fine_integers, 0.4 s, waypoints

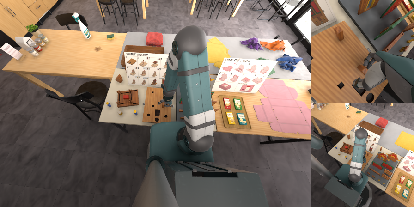R 361 129 56, -5 60 -80, 6 -80 -60, 37, tips 15 22 124, 23 73 96, 5 75 103. Base. Head 1 65. Camera 1 174 856, 42 1 -91, 2 -100 0
36144,12876,5564,-24956,-985,397,3704,1533,2174,12423,2335,7260,9636,471,7498,10268,0,0,0,206,11366

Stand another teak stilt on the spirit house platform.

36367,12427,8788,-24956,-984,396,3757,1519,2177,12401,2333,7267,9630,472,7505,10262,0,0,0,206,11366
